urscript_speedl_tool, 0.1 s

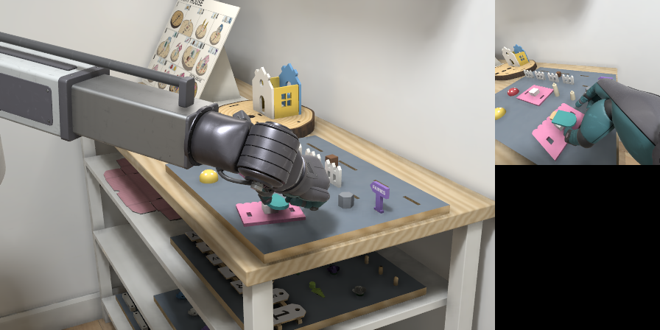R 47 438 1005, -31 74 60, 88 -2 48, 25, tips 15 17 122, 16 78 123, 6 37 87, -9 32 79, -18 32 71. Base. Camera 505, -1 36 93, 100 3 0

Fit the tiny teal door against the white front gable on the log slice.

speedl(in_tool([-0.015, 0.001, -0.016, 0.05, 0.59, -0.03]), a=5)
rq_move(188)
set_thumb([0.000, -0.021, 0.010])
set_index([-0.010, 0.054, 0.001])
set_middle([0.000, 0.000, 0.030])
set_ring([0.000, 0.010, 0.020])
set_little([-0.010, 0.010, 0.020])
set_base([0.000, 0.000, 0.00])
